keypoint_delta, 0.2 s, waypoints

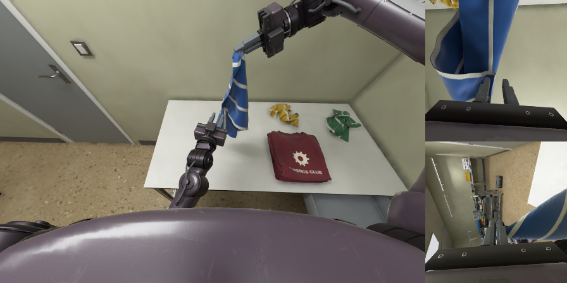R 78 211 455, -89 42 -16, 42 91 7, 3. L 21 429 389, 29 9 95, -96 0 29, 25. Base. Head 0 57. Camera 1636, 0 84 54, 100 0 0

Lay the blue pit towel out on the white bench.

R500500500502504501499496500 L504499509505499500496499502 B500500500
